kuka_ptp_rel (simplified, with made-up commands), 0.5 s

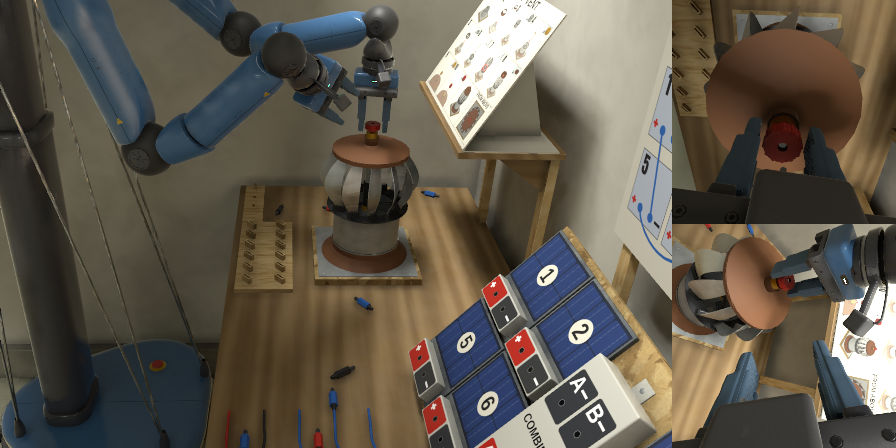R joints 13 14 120 46 -98 -122, 566 -160 448, 52 62 -59, 48 36 80, 52. L joints -21 48 59 0 -107 102, 648 0 346, 0 0 -100, 99 -15 0, 42. Torso joints 804. Base. Camera 451 -1423 893, 8 87 -49, 100 -6 4

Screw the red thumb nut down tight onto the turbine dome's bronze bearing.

L: PTP_REL {A1 0.06, A2 0.03, A3 -0.09, A4 0.18, A5 0.13, A6 56.75}
